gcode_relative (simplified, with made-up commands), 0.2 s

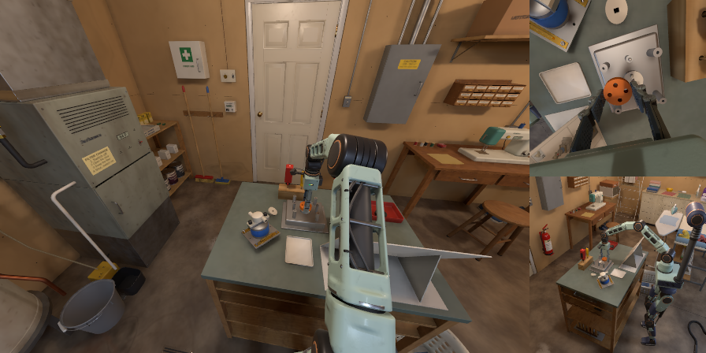R 624 -154 135, -1 1 -100, 96 -27 -1, 57. Base. Camera 8 124 740, 82 -10 -56, -12 -99 0

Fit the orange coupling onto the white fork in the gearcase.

G91 G1 X26.4 Y-10.9 Z-11.7 A-0.3 B0.1 C0.5 S47.6
